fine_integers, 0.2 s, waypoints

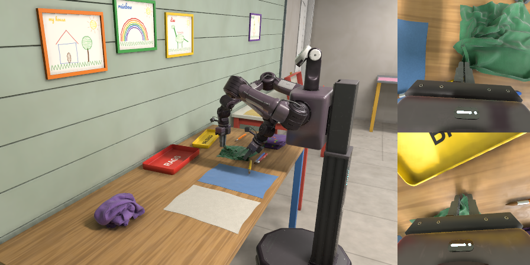R 569 -78 793, 0 0 -100, -9 -100 0, 19. L 350 73 804, 53 0 -85, 2 -100 2, 2. Base. Camera -280 1641 1486, 49 -82 -31, -86 -51 0
56926,-7770,79321,-31358,1459,-37,1851,34971,7258,80413,30119,444,8615,178,0,0,0

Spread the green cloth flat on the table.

56864,-7818,79045,-31371,1467,-14,1429,34992,7239,80406,30125,457,8603,0,0,-1,-1
